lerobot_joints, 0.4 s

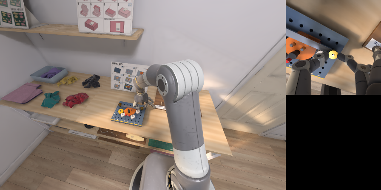R joints -34 29 0 104 -17 55 87, 509 290 73, 1 -3 -100, 41 -91 3, 22, tips 0 -24 175, 30 110 168, 0 21 177, -30 110 168. Torso joints 648. Base. Camera 18 174 758, 67 15 -72, 21 -98 0
{"j1.pos": -33.6, "j2.pos": 29.4, "j3.pos": 0.3, "j4.pos": 104.0, "j5.pos": -17.4, "j6.pos": 55.0, "j7.pos": 86.8, "grip.pos": 14, "thumb_x.pos": 0.0, "thumb_y.pos": -24.2, "thumb_z.pos": 175.2, "index_x.pos": 30.3, "index_y.pos": 110.4, "index_z.pos": 167.9, "middle_x.pos": 0.0, "middle_y.pos": 20.8, "middle_z.pos": 177.3, "ring_x.pos": -30.3, "ring_y.pos": 110.2, "ring_z.pos": 168.1, "t1.pos": 648.2, "forward.pos": 0.0, "left.pos": 0.0, "turn_left.pos": 0.0}

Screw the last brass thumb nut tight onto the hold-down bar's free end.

{"j1.pos": -36.7, "j2.pos": 30.2, "j3.pos": -3.6, "j4.pos": 103.1, "j5.pos": -15.2, "j6.pos": 56.4, "j7.pos": 108.2, "grip.pos": 20, "thumb_x.pos": 0.0, "thumb_y.pos": -28.8, "thumb_z.pos": 175.3, "index_x.pos": 30.3, "index_y.pos": 110.7, "index_z.pos": 167.6, "middle_x.pos": 0.0, "middle_y.pos": 25.5, "middle_z.pos": 177.4, "ring_x.pos": -30.3, "ring_y.pos": 110.1, "ring_z.pos": 168.2, "t1.pos": 648.8, "forward.pos": 0.0, "left.pos": 0.0, "turn_left.pos": 0.0}
